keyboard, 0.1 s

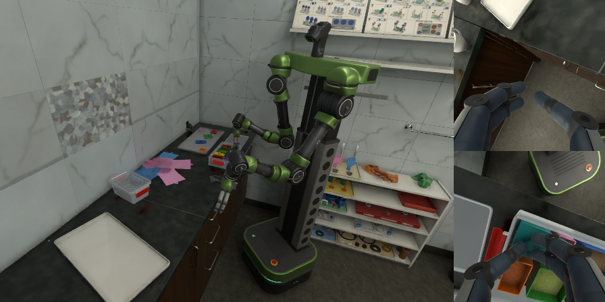R 111 795 1610, 2 100 -3, 11 -3 -99, 4, tips 0 -11 145, 12 11 146, -12 9 146. L 5 717 821, -29 84 -46, -7 47 88, 12, tips 0 15 145, 12 -14 147, -12 -14 146. Base. Camera 866, 3 46 89, 100 -6 0

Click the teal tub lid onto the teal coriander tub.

R> x4
